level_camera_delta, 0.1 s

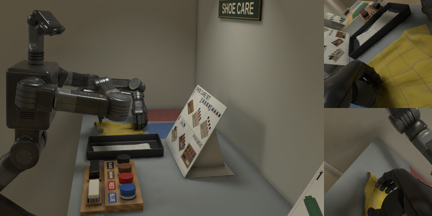R -308 533 1819, -1 100 3, -15 -3 99, 48, tips 15 15 124, 21 79 126, 4 78 125, -13 79 122, -28 81 110. L -129 588 1846, 0 100 -2, -14 2 99, 0, tips 17 -49 118, 21 -61 124, 4 -59 123, -13 -60 122, -28 -62 109. Base. Camera 602, 0 25 97, 100 0 0

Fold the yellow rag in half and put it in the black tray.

R500500500500500500499t500500500i500500500m500499500r500500500l500500500 L500499500t500497500i499509498m500502500r500502500l500502500 B500500500
